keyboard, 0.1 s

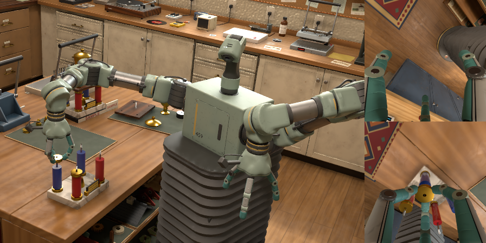R -367 851 1485, 0 100 0, 30 0 96, 32, tips 0 -25 146, 20 11 145, -21 12 145. L 249 717 1109, 0 100 0, -69 0 73, 142, tips 0 82 147, 71 -41 147, -71 -41 147. Base. Camera 1019, 4 41 91, 100 -9 0

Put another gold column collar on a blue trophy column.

R> f8 x15 thumb 0 -3 1 index 3 2 2 middle -4 1 2
